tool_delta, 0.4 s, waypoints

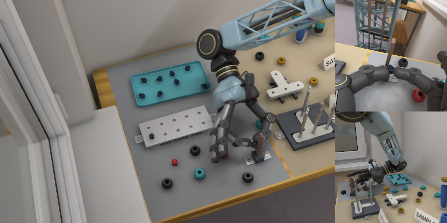R 144 885 587, 26 37 -89, -93 -17 -34, 7, tips 0 -16 158, 30 95 176, 0 14 161, -30 95 176. Base. Camera 1715, -6 78 62, 100 8 0

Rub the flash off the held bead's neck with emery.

R525506489500500500493t500509494i500501500m500483490r500500500 B500500500
